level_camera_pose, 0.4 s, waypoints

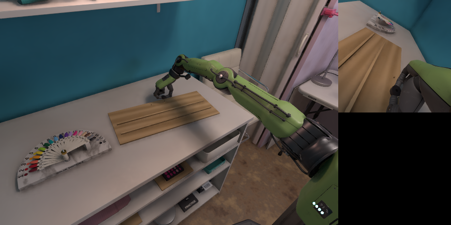R -5 623 869, 0 100 -3, -97 -1 -26, 9, tips 18 30 106, 18 62 108, 6 44 64, -10 42 57. Base. Camera 659, 3 64 77, 100 -4 0
R499656467500600497403499474009t500500500i500500500m500500500r500500500 B500500500

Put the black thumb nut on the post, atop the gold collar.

R487652439502600495426498432000t500502498i501495498r500499501
